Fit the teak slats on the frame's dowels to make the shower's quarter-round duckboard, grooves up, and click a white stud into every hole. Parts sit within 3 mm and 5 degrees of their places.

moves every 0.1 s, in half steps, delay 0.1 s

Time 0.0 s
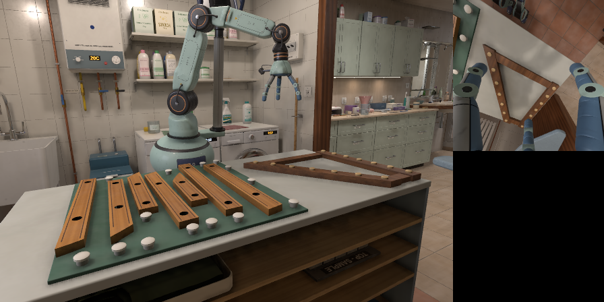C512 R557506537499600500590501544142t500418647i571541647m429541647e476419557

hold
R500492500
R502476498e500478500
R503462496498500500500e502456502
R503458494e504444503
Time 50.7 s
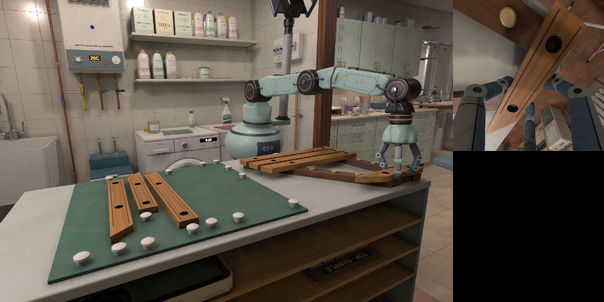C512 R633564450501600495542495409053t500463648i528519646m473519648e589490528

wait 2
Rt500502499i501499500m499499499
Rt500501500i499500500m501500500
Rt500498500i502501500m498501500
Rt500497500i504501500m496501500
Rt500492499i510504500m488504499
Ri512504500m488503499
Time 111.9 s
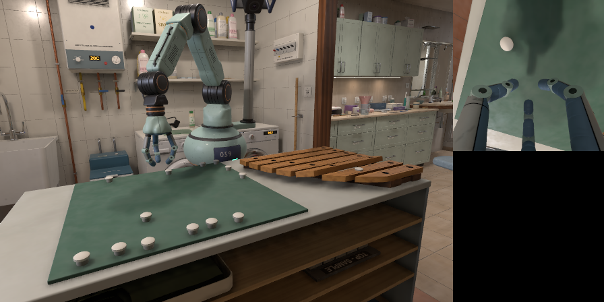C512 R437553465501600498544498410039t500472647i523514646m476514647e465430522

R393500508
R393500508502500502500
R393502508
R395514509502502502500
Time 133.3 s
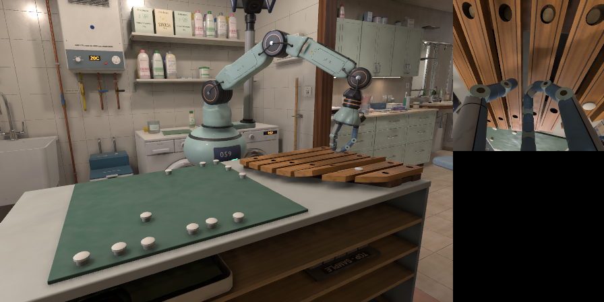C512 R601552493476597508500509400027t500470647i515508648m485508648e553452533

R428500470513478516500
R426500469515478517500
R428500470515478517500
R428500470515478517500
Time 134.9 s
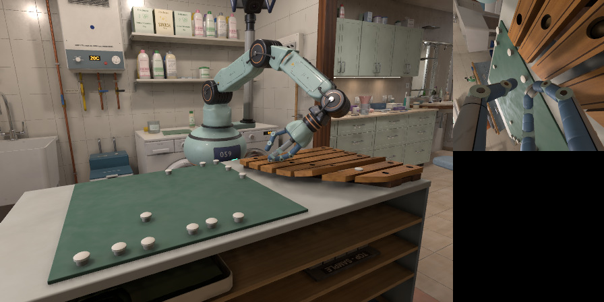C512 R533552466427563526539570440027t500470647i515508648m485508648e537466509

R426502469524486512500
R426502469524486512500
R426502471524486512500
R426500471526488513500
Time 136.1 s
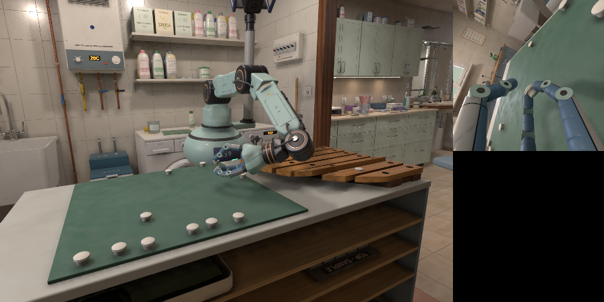C512 R493558450410531532529595489027t500470647i515509648m485508648e523489497

R500526500500498500500
R500518500
R500510500
hold
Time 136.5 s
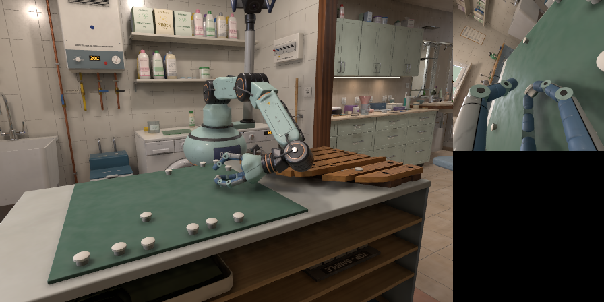C512 R493565450410530531529595490027t500470647i515509648m485508648e523495496

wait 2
Ri495500498m505500498
Ri499500500m501500500
Rt500498500i502501500m498501500
Rt500495500i504502500m496502500
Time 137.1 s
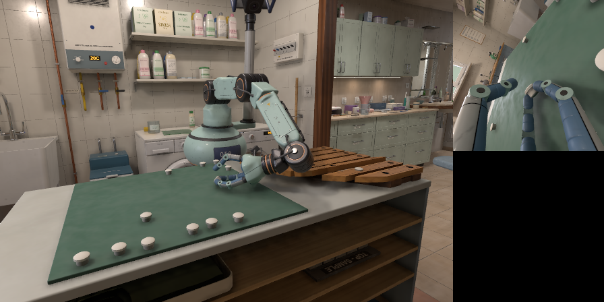C512 R493565450410531531529595490028t500470647i516509649m484508649e523495496

Rt500492500i511507499m489507499
R500498500t500497500i511507498m488507498
R500486500t500503500i507505499m492505499
R500470500t500506500m497502499
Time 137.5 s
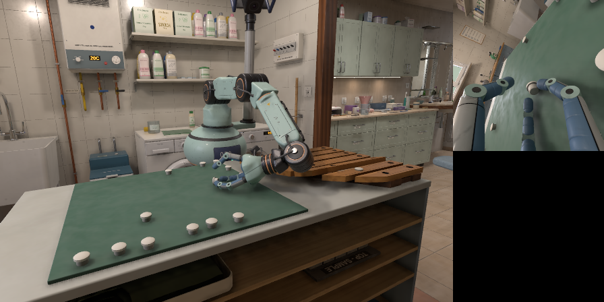C512 R493565450410531531529595490045t500464647i524514648m477513648e523495496

R500462500496502497500
R500464500493502495500i499500500
R500476500486504487500
R498490502479506482500
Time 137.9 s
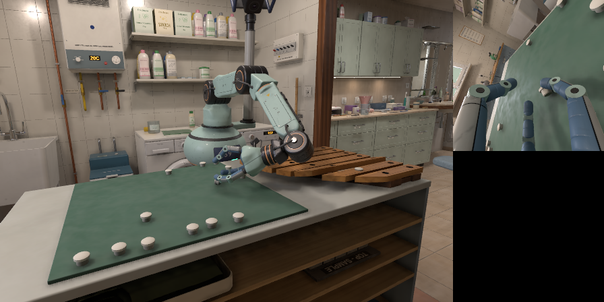C512 R493558450411533531531594487045t500470647i527516647m474515647e522486497

R496494501475508478500
R498496502475508478500
R498496502477510478500
R498496500477510478500
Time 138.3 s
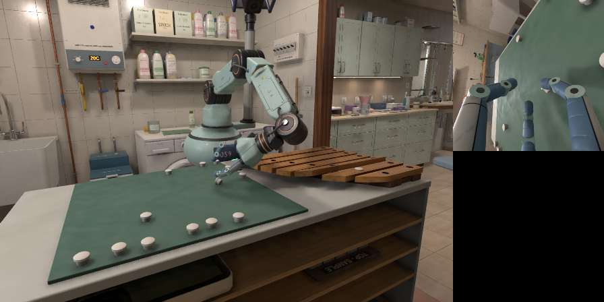C512 R492556450419551528543585470045t500470647i526516647m474515647e519472499

R496496499477510478500
R496496501477512478500
R496496501478512476500
R496496499480512476500
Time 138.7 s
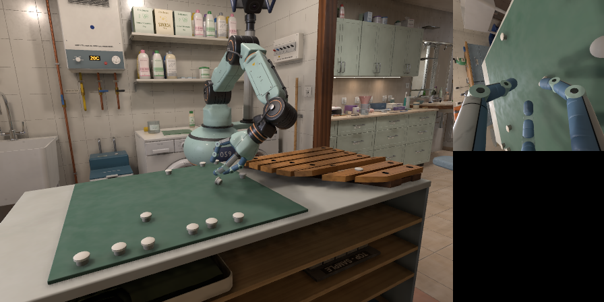C512 R492556451432570523553568450045t500470647i526516647m474515647e514458502

R496496501480514476500
R496496501482514477500
R496496501482514475500
R496496501482514475500
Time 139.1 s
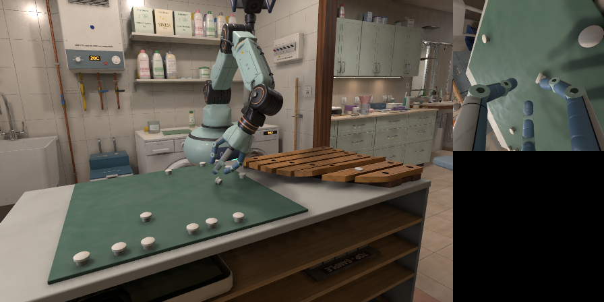C512 R492556451446582519558552437045t500470647i526516647m474515647e509450505

R496496501484516475500
R496498501484516475500
R494498501484516475500
R496498501486516475500
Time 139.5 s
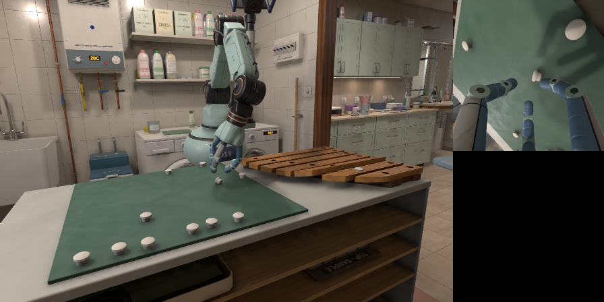C512 R491556451466593512557530424045t500470647i526516647m474515647e501440510

R496498501486516473500
R496498501488516474500
R496496501488518474500
R496500501488518476500
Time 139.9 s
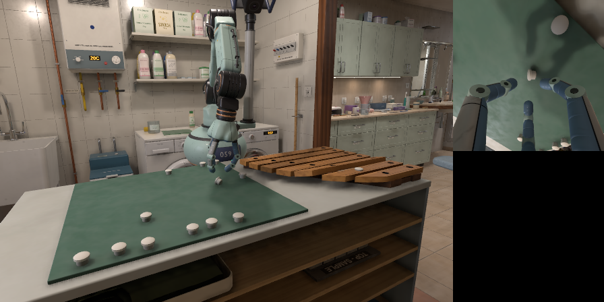C512 R491556451483598506552514416045t500470647i526516647m474515647e497436513

R496508501491514480500
R496516501496508485500
R498514500497504491500
hold
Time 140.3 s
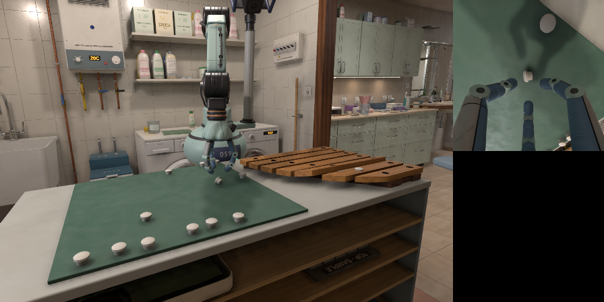C512 R491558451499600500544501410045t500470647i526516647m474515647e491434514

hold
hold
hold
R491482503t500489500i510505500m490506500
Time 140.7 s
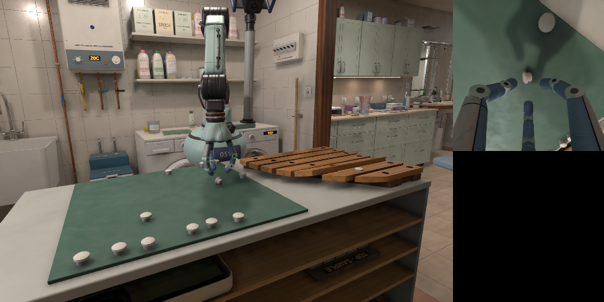C512 R491558451499600500543500410045t500470647i526516647m474515647e491434514

R480468509t500477500i520511500m481511500
R454476519
R431492525
R433500523i505503499
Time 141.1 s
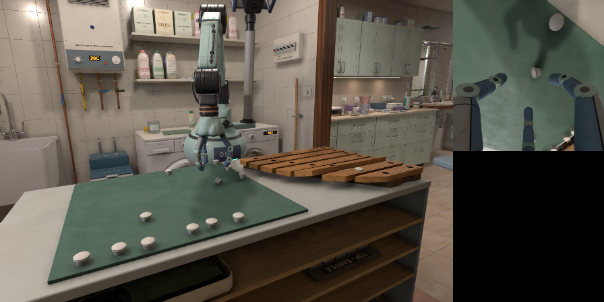C512 R482553455500600500543500410086t500448647i544526647m456525647e487430518

R452504518
R476504510m499501500
hold
hold
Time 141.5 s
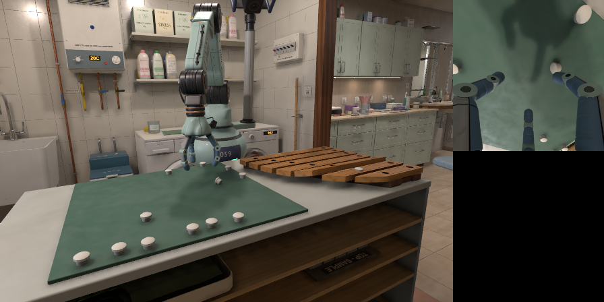C512 R475554457500600500543500410089t500447647i546527647m455526647e484429518

R500500500
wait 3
R498514498
R499528496
R499536496
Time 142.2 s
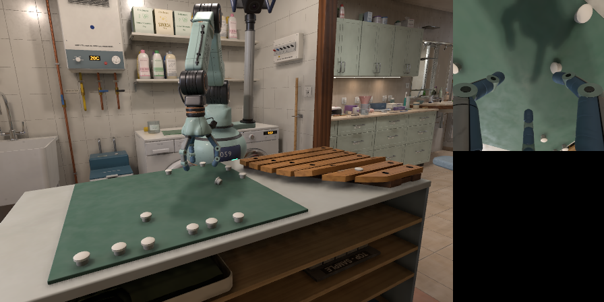C512 R475555457500600500543500410090t500447647i546527647m455526647e484430518

R500532498
R500524500
R500516500
R502512498
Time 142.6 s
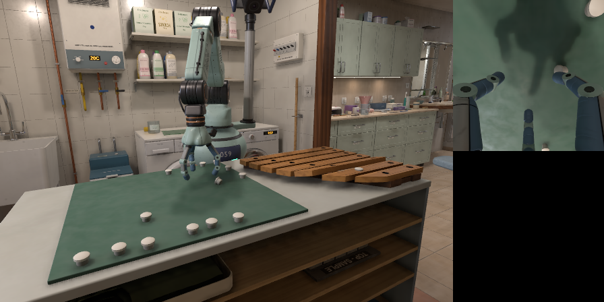C512 R475562456500600500543500410090t500447647i546527647m455526647e483434514

R507508495
R512504492
R516500490
R516500490
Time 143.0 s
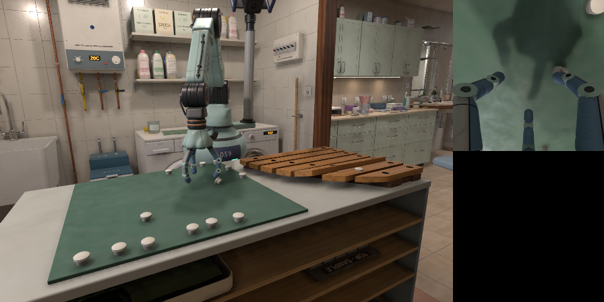C512 R476564455500600500543500410090t500447647i546527647m455526647e484435513

R516500490
R514496490
R512490492
R507480495
